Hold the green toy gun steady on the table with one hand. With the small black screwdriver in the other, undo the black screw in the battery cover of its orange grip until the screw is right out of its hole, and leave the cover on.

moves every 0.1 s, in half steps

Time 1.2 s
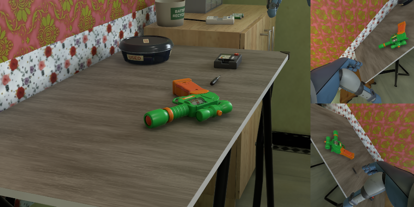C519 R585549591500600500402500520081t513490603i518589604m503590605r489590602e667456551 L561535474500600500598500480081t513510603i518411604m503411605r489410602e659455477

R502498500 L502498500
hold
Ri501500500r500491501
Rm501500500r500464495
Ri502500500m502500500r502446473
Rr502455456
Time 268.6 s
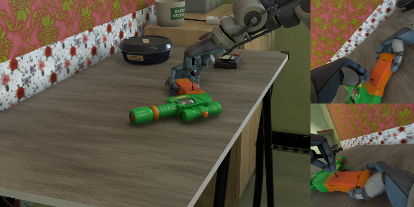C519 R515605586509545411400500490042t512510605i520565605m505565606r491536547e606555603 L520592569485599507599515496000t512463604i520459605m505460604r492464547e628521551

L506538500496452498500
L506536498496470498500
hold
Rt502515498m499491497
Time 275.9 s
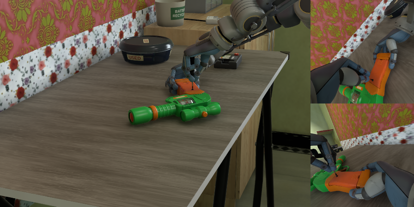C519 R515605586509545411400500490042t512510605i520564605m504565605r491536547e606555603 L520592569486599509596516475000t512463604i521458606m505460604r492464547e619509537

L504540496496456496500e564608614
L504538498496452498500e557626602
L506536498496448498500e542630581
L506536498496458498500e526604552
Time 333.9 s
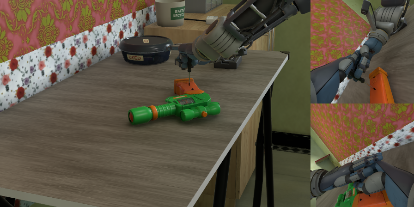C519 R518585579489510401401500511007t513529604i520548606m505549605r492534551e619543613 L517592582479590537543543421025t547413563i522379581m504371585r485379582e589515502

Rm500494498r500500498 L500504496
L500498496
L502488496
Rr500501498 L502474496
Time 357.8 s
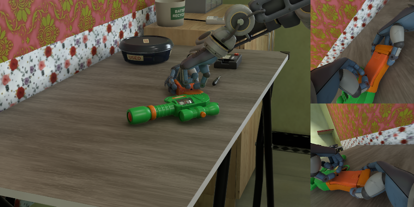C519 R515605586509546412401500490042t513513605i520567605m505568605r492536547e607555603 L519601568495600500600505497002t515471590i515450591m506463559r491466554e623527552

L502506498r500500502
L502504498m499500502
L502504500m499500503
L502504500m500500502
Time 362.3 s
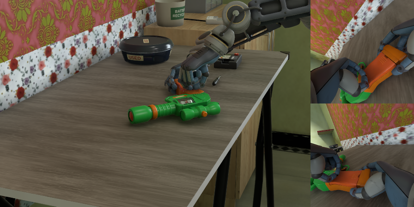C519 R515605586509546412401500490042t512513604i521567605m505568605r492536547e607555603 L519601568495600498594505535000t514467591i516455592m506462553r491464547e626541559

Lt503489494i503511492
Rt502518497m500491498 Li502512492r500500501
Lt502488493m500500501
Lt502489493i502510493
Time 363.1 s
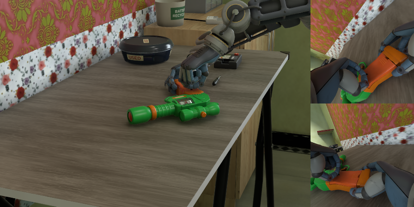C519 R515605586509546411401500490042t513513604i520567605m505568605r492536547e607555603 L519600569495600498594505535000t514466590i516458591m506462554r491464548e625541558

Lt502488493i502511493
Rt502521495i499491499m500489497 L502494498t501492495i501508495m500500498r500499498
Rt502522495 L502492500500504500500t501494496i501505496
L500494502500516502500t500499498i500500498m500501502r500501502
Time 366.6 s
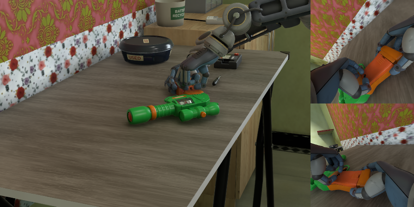C519 R515605586509546411401500490042t513513604i520567606m505568605r492536547e607555603 L519601569493600498596507527006t514474590i515447592m505464562r491466556e625539558

L502500500
L502502500
L502504500
hold
Lt501500501
hold
hold
Lt501497501i500505500
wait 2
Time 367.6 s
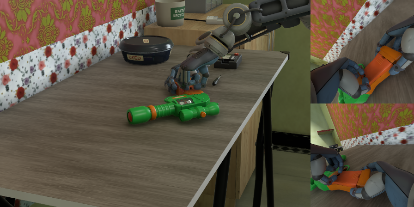C519 R515605586509546411401500490042t513513604i520567606m505568605r492536547e606555603 L519601570493600498596507527003t514472590i515450592m505464562r491466556e625539558

Lt500497500i500505500
Li500505500
Lt500497500
Lt500497501i500504500
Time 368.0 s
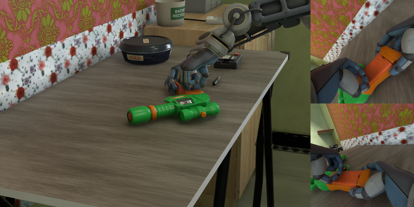C519 R515605586509546411401500490042t513513604i520567606m505568605r492536547e607555603 L519601570493600498596507527000t514470590i516455591m505464562r491466556e625539558

Rt500519496 Lt500496500i500499500
Lt500500499i500501499r500500499
L502504498t501498498i501503498m500500498r500500497
Lm500500497
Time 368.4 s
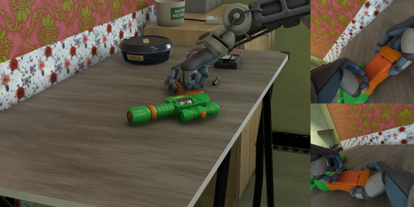C519 R515605586509546411401500490042t512513604i520567606m505568605r492536547e607555603 L519602570493600498596507527000t514468590i516455591m505464562r491466555e625539558

hold
Lm500500497r500500498
Lm500500497r500500498
hold
L502500500m500500497r500500498
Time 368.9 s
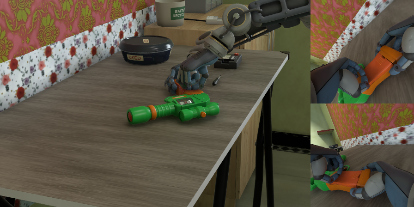C519 R515605586509546411401500490042t512513604i520567606m505568605r492536547e607555603 L518602569493600498596507527000t514469589i516456591m505463557r491466551e625539558

L502496500
L502492502
L500486502m500499498r500499498
L500482502t500499500i499501500m500499500r500499499
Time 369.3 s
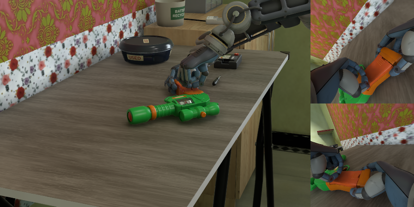C519 R515605586509546411401500490042t512513604i520567606m505568605r492536547e607555603 L518600570493600498596507527000t515469589i516456590m505463555r491465549e625539558

L500482502m500500501r500499500
L500484500i500501500
L500488498t500499500m500500502r500500501
Li500502500m500500501
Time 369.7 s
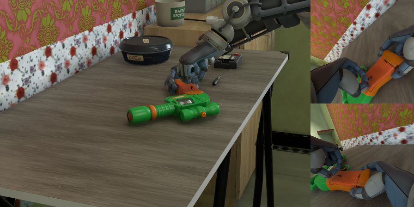C519 R515605586509546411401500490042t512513604i520567606m505568605r492536547e607555603 L518597570493600498596507527000t515468589i516457591m505463556r491465550e625538557

Lt500498500
L502498500t500498499i500502499
Lt500497499i500503498m500500499r500500499
Lt500498500i500502499
L502500498500506502500t500499500i500501500
L504502500500514502500t500502500i499496500m500500502r500501502e504492500
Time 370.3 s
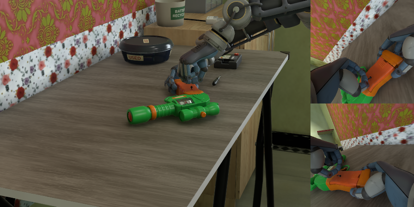C519 R515605586509546411401500490042t512513604i520567606m505568605r492536547e607555603 L518598571493600498597508523000t514467590i516458591m506463556r491465549e625537557

L504504500500522500500t500505500i499492500m500500504r500501505
L504504500500524502500t500506500i499491500r500501506
L502502498500524502500t500505501i499493501
L504504500500524502500m500500502
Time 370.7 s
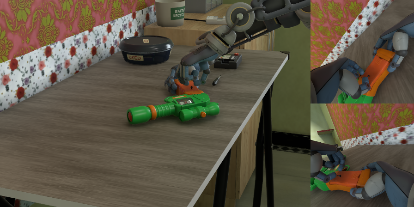C519 R515605586509546411401500490042t512513604i520567606m505568605r492536547e607555603 L519599571492600499599508505004t514473590i515449591m506463560r492466555e625531555

L502504500500518502500
L502506500500508500500m500500502
L502506498
L502504498
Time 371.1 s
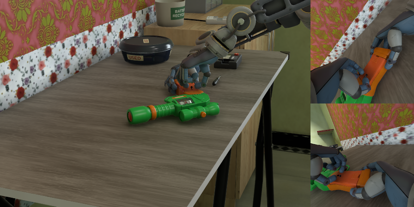C519 R515605586509546411401500490042t512513604i520567606m505568605r492536547e607555603 L519601571491600500600509500006t514474591i515448592m506463562r492466555e624528553

L502502498m500500501
hold
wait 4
L500500500
L500502500
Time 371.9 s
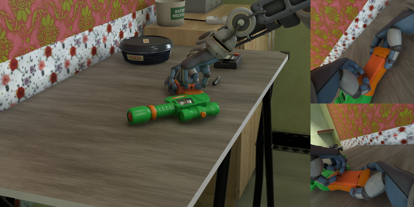C519 R515605586509546411401500490042t512513604i520567606m505568605r492536547e607555603 L519601571491600500600509500006t514474591i515448592m506463562r492466555e624529553

hold
L502504498
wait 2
Lt501496500i501505500
hold
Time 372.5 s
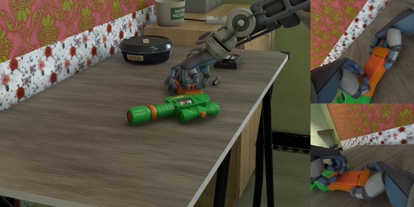C519 R515605586509546411401500490042t512513604i520567606m505568605r492536547e607555603 L519601571491600500600509500004t514473590i515450592m506463562r492466555e624529553

Li500505500
Lt500497501i500505500
Li501505500
Lt500498501i501505500
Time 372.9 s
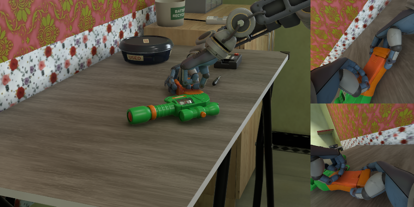C519 R515605586509546411401500490042t512513604i520567606m505568605r492536547e607555603 L519601571491600500600509500000t515469590i516455592m506463562r492466555e624529553

Lt500497500
Lt500496500
hold
Rt502519497 Lt500499499i500502499
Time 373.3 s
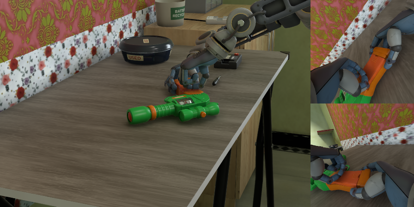C519 R515605586509546411401500490042t512513604i520567606m505568605r492536547e607555603 L519601571491600500600509500000t515468591i516457592m506463562r492466555e624529553

Lt500498498i500504497m500500497r500500498
hold
Lt501497499i501505498r500500497
Li501504498m500500497
hold
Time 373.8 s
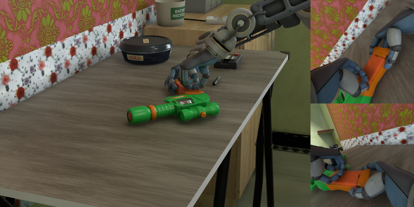C519 R515605586509546412401500490042t513513605i520567606m505568605r492536547e607555603 L519601571491600500600509500000t515469590i516458591m506463559r492466553e624529553

Lm500500497r500500498
hold
L502500500m500500497r500500498
L502494500
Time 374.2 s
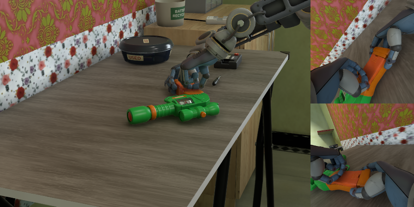C519 R515605586509546411401500490042t513513605i520567606m505568605r492536547e607555603 L519601571491600500600509500000t515468590i517458591m506463556r492466551e624529553

L502488498r500499498
L502484498
L502486498
hold
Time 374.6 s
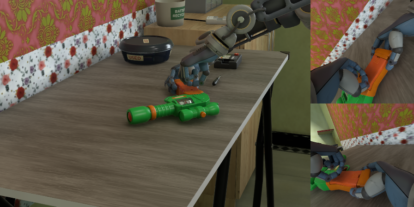C519 R515605586509546411401500490042t513513605i520567606m505568605r492536547e607555603 L519599571491600500600509500000t515468590i517458591m506463554r492465549e624528553

hold
hold
L514498499
L528498496
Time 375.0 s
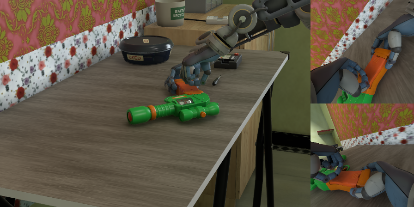C519 R515605586509546411401500490042t513513605i520567606m505568605r492536547e607555603 L521599571491600500600509500000t515468590i517458591m506463554r492465549e625527553

L540496495
L550498494
L558504496
L558510494
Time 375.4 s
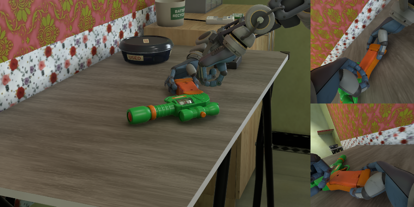C519 R515605586509546411401500490042t513513605i520567606m505568605r492536547e607555603 L532600570491600500600509500000t515468590i517458591m506463554r492465549e633522554

L546522495
L532532496
L518534499
L510530497
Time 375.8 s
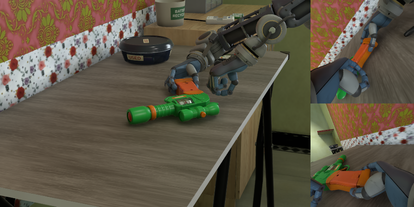C519 R515605586509546411401500490042t513513605i520567606m505568605r492536547e607555603 L538607570491600500600509500000t515468590i517458591m506463554r492465549e637521555

Rt500519496i500493499 L504524498
L502518498
L502512500
L502506500
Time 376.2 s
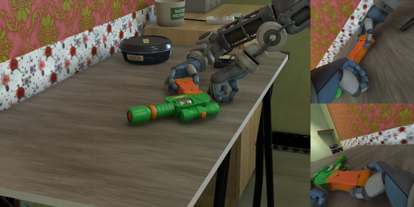C519 R515605586509546411401500490042t512513604i520567605m505568605r492536547e607555603 L538611570491600500600509500000t515469591i517458591m506463554r492465549e636523555

hold
hold
Rt500510499i499496500m500495500 L502500498t500498499i500502499
Rt500499500i500499500m500499500 L502498498t500500501i500501500
